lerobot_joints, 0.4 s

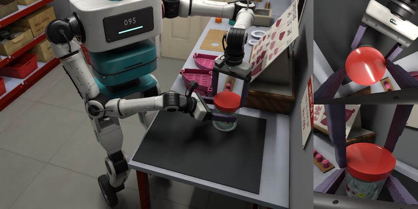R joints 22 -7 -48 83 -135 44 -35, 440 260 69, 26 88 -40, 96 -28 0, 97. L joints 80 55 -79 108 -95 95 -16, 439 257 135, 0 0 -100, -94 -35 0, 109. Torso joints 381. Base. Camera 1070 -412 814, -69 38 -62, 51 86 -4
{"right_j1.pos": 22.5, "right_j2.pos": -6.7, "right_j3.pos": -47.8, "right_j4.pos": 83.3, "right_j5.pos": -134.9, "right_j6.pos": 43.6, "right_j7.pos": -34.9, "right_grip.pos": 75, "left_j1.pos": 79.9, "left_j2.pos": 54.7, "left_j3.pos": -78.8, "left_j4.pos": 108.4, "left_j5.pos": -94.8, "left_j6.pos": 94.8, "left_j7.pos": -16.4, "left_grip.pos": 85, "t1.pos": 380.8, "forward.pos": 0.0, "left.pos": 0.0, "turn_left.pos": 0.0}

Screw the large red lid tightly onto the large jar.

{"right_j1.pos": 22.7, "right_j2.pos": -6.7, "right_j3.pos": -47.9, "right_j4.pos": 82.9, "right_j5.pos": -134.7, "right_j6.pos": 43.7, "right_j7.pos": -35.2, "right_grip.pos": 68, "left_j1.pos": 79.7, "left_j2.pos": 54.7, "left_j3.pos": -79.7, "left_j4.pos": 108.5, "left_j5.pos": -95.3, "left_j6.pos": 93.7, "left_j7.pos": -44.4, "left_grip.pos": 77, "t1.pos": 382.4, "forward.pos": -0.2, "left.pos": 0.0, "turn_left.pos": 0.0}
